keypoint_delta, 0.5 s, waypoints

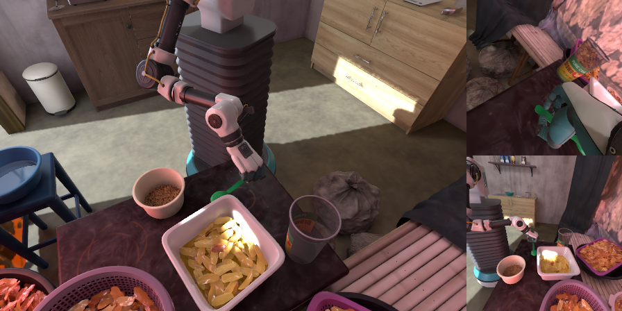R 50 652 513, 0 100 0, 72 0 -69, 4, tips 18 33 107, 18 60 108, 7 44 70, -10 41 62, -22 40 56. Camera 701, 0 73 68, 100 1 0

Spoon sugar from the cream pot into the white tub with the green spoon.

R500378501502500496496500503t499503498i501496499m500500499r500500500l500500500
